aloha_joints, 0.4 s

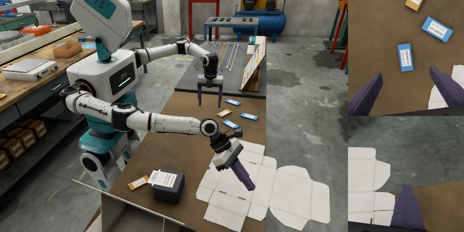R joints 93 16 -105 37 -104 50 -137, 810 -267 996, 65 -14 -75, -21 -98 0, 0. L joints 97 46 -93 91 -85 92 -37, 503 257 985, 0 0 -100, 99 14 0, 96. Torso joints 380. Base. Camera 842 -924 1700, -36 76 -54, 92 40 -5
[1.695, 0.811, -1.624, 1.591, -1.486, 1.612, -0.646, 0.75, 1.622, 0.285, -1.825, 0.639, -1.822, 0.877, -2.395, 0.00, 0.380, 0.000, 0.000, 0.000]

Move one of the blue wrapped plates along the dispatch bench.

[1.694, 0.811, -1.624, 1.589, -1.485, 1.611, -0.648, 0.75, 1.599, 0.240, -1.818, 0.561, -1.812, 0.859, -2.421, 0.00, 0.380, 0.000, 0.000, 0.000]
